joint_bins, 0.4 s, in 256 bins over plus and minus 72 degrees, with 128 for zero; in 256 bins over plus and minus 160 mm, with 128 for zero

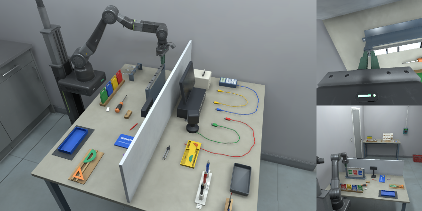R joints -17 48 50 0 81 -158, 689 126 212, 0 0 -100, -8 -100 0, 8. Torso joints 485. Base. Camera 1281 -1402 1162, -30 71 -64, 93 36 -4

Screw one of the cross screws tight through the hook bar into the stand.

128 128 128 128 128 212 0 128 128 128 128
